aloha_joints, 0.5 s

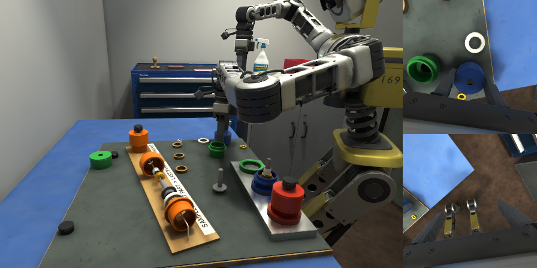R joints 137 38 -123 110 -56 79 -122, 392 -157 1044, 0 0 -100, 0 -100 0, 110. L joints 71 45 -77 116 77 -94 69, 385 158 866, 0 0 -100, 0 -100 0, 55. Torso joints 371. Base. Camera 218 941 1170, 28 -89 -35, -95 -30 3
[1.236, 0.790, -1.351, 2.027, 1.350, -1.649, 1.204, 0.50, 2.388, 0.655, -2.141, 1.913, -0.982, 1.379, -2.127, 1.00, 0.371, 0.000, 0.000, 0.000]

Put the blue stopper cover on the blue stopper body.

[1.331, 1.078, -1.199, 2.233, 1.580, -1.764, 1.137, 0.41, 2.388, 0.656, -2.141, 1.913, -0.982, 1.379, -2.126, 1.00, 0.371, 0.000, 0.000, 0.000]
